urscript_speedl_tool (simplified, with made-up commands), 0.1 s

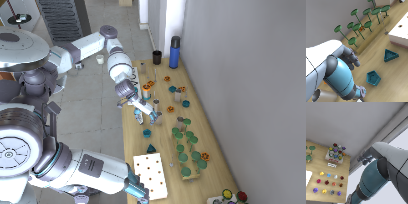R -94 484 177, 0 100 0, 99 0 -12, 119, tips 21 -14 152, 30 130 154, 6 130 155. L -43 971 776, 0 100 1, -98 0 22, 61, tips 21 -17 153, 33 -98 155, 9 -98 155. Base. Camera 1931, 0 72 69, 100 0 0

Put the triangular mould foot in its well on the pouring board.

right: speedl(in_tool([0.000, 0.000, 0.000, 0.00, 0.00, 0.00]), a=5)
right: rq_move(0)
right: set_thumb([0.000, 0.000, 0.000])
right: set_index([0.000, 0.000, 0.000])
right: set_middle([0.000, 0.000, 0.000])
left: speedl(in_tool([0.203, -0.112, 0.041, -0.02, -0.01, 0.21]), a=5)
left: rq_move(125)
left: set_thumb([0.000, 0.000, 0.000])
left: set_index([0.000, 0.000, 0.000])
left: set_middle([0.000, 0.000, 0.000])
set_base([0.000, 0.000, 0.00])
